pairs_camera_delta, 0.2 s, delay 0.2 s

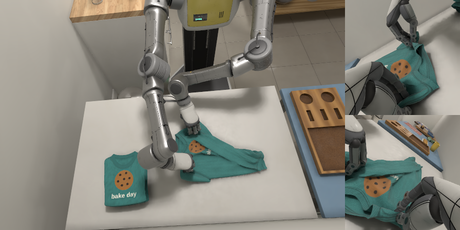R 49 215 891, 8 44 89, 100 -5 -6, 0, tips 19 53 131, 27 62 136, 5 59 135, -11 54 132. L 80 64 995, 11 49 86, -45 -75 49, 16, tips 17 -38 132, 25 -69 135, 7 -70 135, -11 -71 131. Base. Camera 938, -8 -44 -89

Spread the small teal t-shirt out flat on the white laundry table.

R: position x=+0 y=+0 z=+0 rotation rx=+0.0 ry=+0.0 rz=+0.0 thumb thumb_x=+4 thumb_y=+32 thumb_z=-21 index index_x=-7 index_y=-28 index_z=-13 middle middle_x=+0 middle_y=-13 middle_z=-7 ring ring_x=+0 ring_y=+0 ring_z=-1 | L: position x=+0 y=+1 z=+4 rotation rx=+0.3 ry=+0.1 rz=+0.0 grip=-16 thumb thumb_x=+1 thumb_y=-15 thumb_z=-5 index index_x=-1 index_y=+9 index_z=-3 middle middle_x=+0 middle_y=+4 middle_z=-1 ring ring_x=+0 ring_y=+5 ring_z=+0 | base forward=+0 left=+0 turn_left=+0.0
